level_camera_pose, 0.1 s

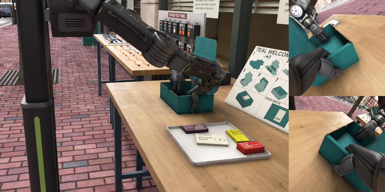R 205 422 1202, -11 98 -14, -41 8 91, 4, tips 13 30 104, 17 47 104, 3 46 103, -10 43 101, -23 46 91. L 148 413 1433, -16 99 -3, -28 -1 96, 5, tips 13 -31 104, 18 -47 105, 3 -49 105, -11 -49 102, -23 -49 92. Base. Camera 1236, 0 29 96, 100 -1 0
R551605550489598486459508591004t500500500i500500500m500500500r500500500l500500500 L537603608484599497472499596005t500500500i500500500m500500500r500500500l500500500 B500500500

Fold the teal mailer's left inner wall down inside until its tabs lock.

R551606550487598486459508591000t500519492i500489495m501497499r500498499 L536604609484599496472499596000t501484494i499508497m500503499r500502499l499500500 B499501499
